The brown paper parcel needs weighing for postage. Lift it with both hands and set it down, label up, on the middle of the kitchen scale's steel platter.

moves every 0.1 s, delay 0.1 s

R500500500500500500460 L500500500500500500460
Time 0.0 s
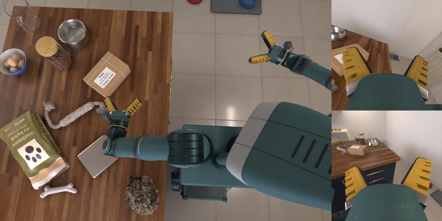C576 R599719372412507547545482587087e650661285 L460714312512507599597476490087e515653259

R496501501500500500460 L498501500500500500460
R491502501499500500460 L496502501499499500460
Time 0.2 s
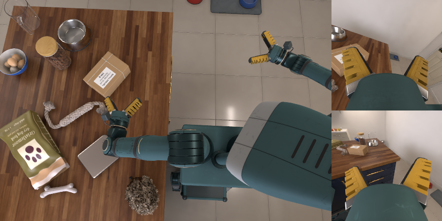C576 R598719372412507547545482587087e650661285 L460715312512507599597476490084e515653259

R480505503498500499500 L491505503498497500460
R468507505498500498500 L486508505497496500500
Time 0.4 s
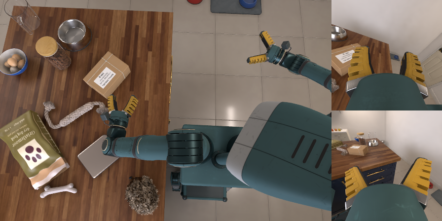C576 R594720373412508547545483588079e650661287 L458715312510508599597476492049e514653259

R458509507497500497465 L481511506495494499500
R451511508496500497500 L478513506494493499500
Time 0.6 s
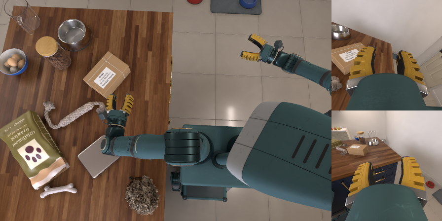C576 R586722374412511546544484588049e648661290 L455718314507511599597475496045e512653260

R448512508495500497500 L477514506494492500500
R448512508495500497500 L477514507493491500500
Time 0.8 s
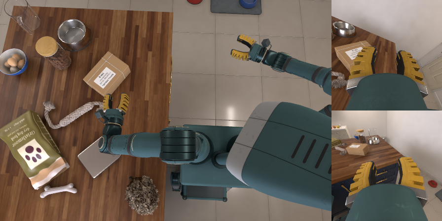C576 R575724376412514546544486589046e646662296 L450721315501516599597475503045e509653261

R447512509494500496500 L477514507493490499500
R449512509494500496500 L477513507493491499500
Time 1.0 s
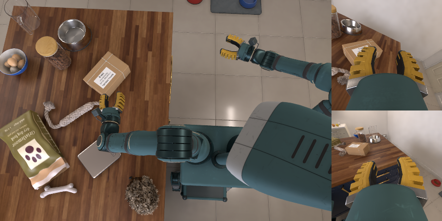C576 R563727378412518545543489589045e642664302 L445724316494521598596475511045e507654262

R448512508495500496500 L477514507492490500500
R448512508495500496500 L477514507492490500500
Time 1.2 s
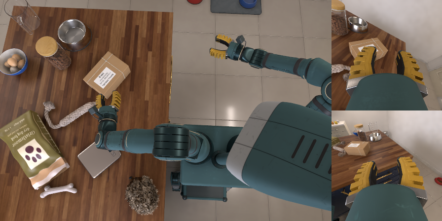C576 R552730379413523544543491590045e637665308 L440727318488526596595475519045e505654263

R447511508494500496500 L477514506492490499500
R448511509494500496500 L477514506492490499500
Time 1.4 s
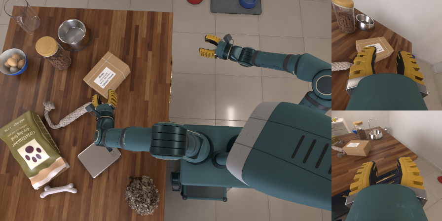C576 R541732381413527542542494590045e631667314 L435730319482532593593476527045e503655264

R447512509494500496500 L477514506491489500500
R448513509494501496500 L478514506491489500500
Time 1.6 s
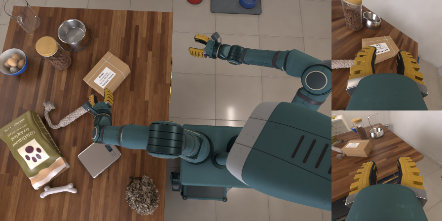C576 R529735383414532541542496591045e624670319 L429733321474538589591478536045e501655265

R448512509494501496500 L478513506492489499500
R447512509494500496500 L477514506492489499500
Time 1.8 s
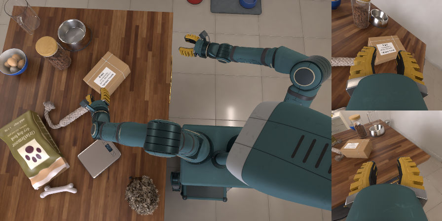C576 R518738385415536539542499591045e616673324 L425736322468543584587479544045e499656266

R448513509494500497500 L477515507492490500500
R449513509494500497500 L478514507492490500500
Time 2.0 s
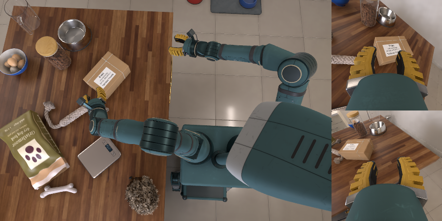C576 R507740386416540537541502591045e608678328 L420739323462548579584482552045e496656267

R449513509494500496500 L478514506492490499500
R449513509495500496500 L478514506492490499500
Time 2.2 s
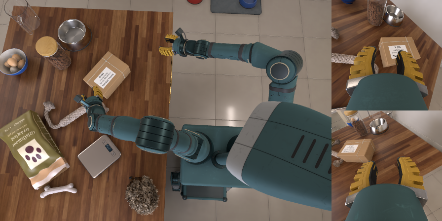C576 R495743388417544535541505591045e602684334 L415742325457553573580484559045e493657269

R449514510495500497500 L479515507493491500500
R447515510495500497500 L478515507493491500500
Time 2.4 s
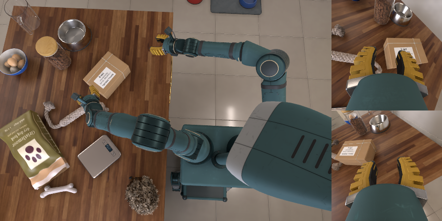C576 R484746389418548533541508591045e596694339 L410745326452557567575487564045e490659271

R448515511495501497500e459549515 L478516506493491500500
R448515510496501497500e452548506 L478516506493491500500
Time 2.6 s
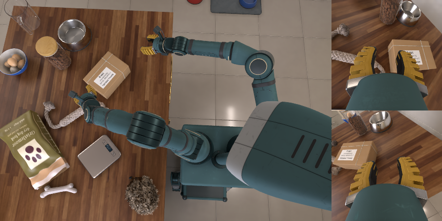C576 R473750391420551531542510590045e587705343 L405749327448560561571491570045e486661273

R452515509496500498500e451547498 L480515505494492500500
R458516509497500498500e451545491 L483514504495494500500
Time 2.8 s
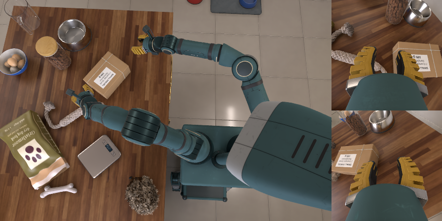C576 R462753393421554529541513590045e577715343 L401752329445563555567494574045e483663276

R468512507498500499500 L487511503496496500500
R479509504499501499500 L491507502498497500500
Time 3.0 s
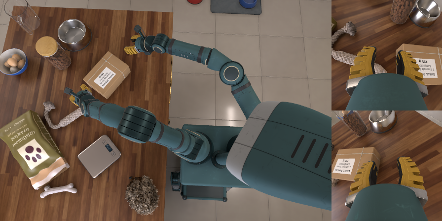C576 R455756394421555527541514590045e567724340 L398755329444565551564496576045e480664277

R490505503 L496503501499498500500
R497502502
